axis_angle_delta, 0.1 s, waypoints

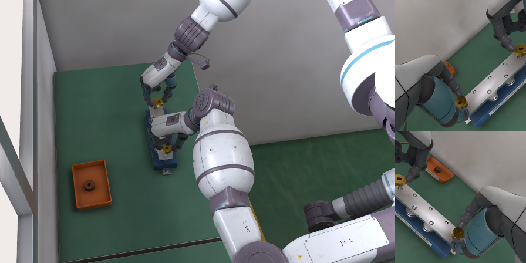R 703 -376 96, 1 1 -100, 97 26 1, 12, tips 22 34 153, 24 78 155, 9 55 80. L 697 -191 98, 3 0 -100, -98 20 -3, 12, tips 21 -35 153, 23 -79 155, 9 -54 80. Camera 805 627 1265, -14 -59 -80, -99 16 6

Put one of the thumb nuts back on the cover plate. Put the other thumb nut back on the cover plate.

right position: 0.5 -0.1 -0.2; rotation: -0.30 -0.87 -0.40 1.4; gripper: 0.0; thumb: 0.1 1.2 -0.3; index: 0.1 -1.1 -0.3; middle: 0.0 0.0 0.0
left position: 0.4 0.0 -0.2; rotation: 0.04 -0.58 0.82 0.8; gripper: 0.0; thumb: 0.1 -1.0 -0.2; index: 0.2 1.0 -0.3; middle: 0.0 0.0 -0.1
